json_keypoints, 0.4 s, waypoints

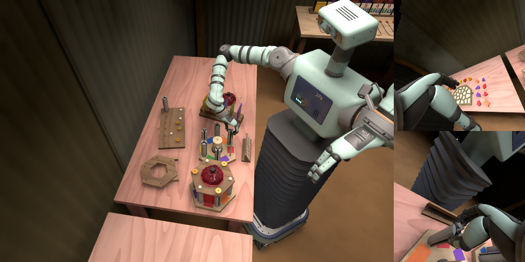R 282 -222 994, 1 1 -100, -50 86 1, 22, tips 12 22 104, 20 56 105, 5 56 105. L 422 342 1529, 0 0 -100, -100 0 0, 81, tips 13 10 103, 18 -89 104, 3 -90 105. Base. Camera 791 481 1987, -27 -60 -76, -90 44 -3
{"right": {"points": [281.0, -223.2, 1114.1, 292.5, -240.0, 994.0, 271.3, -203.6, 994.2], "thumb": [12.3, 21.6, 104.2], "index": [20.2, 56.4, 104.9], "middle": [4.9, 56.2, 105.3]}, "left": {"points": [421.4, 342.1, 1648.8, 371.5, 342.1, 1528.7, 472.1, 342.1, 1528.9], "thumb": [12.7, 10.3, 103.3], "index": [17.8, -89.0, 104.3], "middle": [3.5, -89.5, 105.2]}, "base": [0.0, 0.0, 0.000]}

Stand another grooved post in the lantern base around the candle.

{"right": {"points": [280.2, -222.6, 1109.9, 292.1, -238.9, 989.9, 271.8, -204.0, 989.9], "thumb": [12.8, 21.0, 104.2], "index": [20.2, 56.4, 104.8]}, "left": {"points": [421.5, 341.9, 1648.8, 371.5, 341.9, 1528.7, 472.1, 341.9, 1529.0]}, "base": [-0.1, 0.1, 0.000]}
